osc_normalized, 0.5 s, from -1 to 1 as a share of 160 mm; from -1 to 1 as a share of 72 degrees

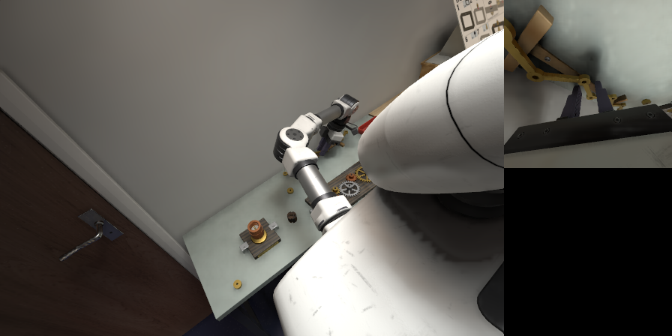R 712 -348 24, 24 44 -87, -87 49 0, 26. Base. Camera 148 202 746, 68 -26 -68, -56 -79 -26

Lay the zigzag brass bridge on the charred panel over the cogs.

[-0.006, 0.000, 0.063, 0.000, 0.000, 0.000, 1.00, 0.000, 0.000, 0.000]
